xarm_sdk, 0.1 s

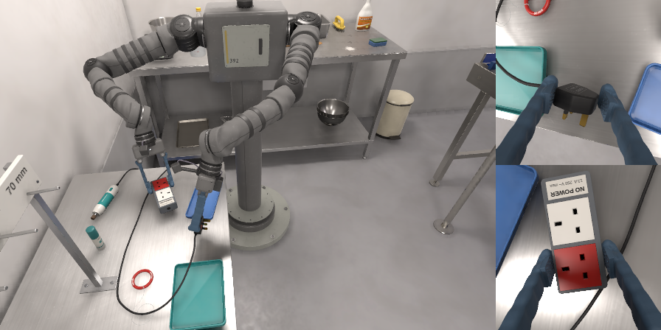R 528 -326 53, 37 16 -91, 40 -91 0, 59. L 713 -176 82, 38 -30 -88, -92 2 -40, 53. Camera 1264 -26 783, -75 1 -66, 3 100 -2
right.set_servo_cartesian([528.3, -326.1, 53.1, 179.9, -23.8, 23.9])
right.set_gripper_position(402)
left.set_servo_cartesian([712.9, -176.1, 81.7, -155.5, -15.7, -98.0])
left.set_gripper_position(361)

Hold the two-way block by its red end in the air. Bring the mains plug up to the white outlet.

right.set_servo_cartesian([539.3, -316.3, 91.0, 180.3, -24.5, 30.3])
right.set_gripper_position(335)
left.set_servo_cartesian([712.4, -176.4, 146.8, -155.6, -21.6, -98.0])
left.set_gripper_position(293)
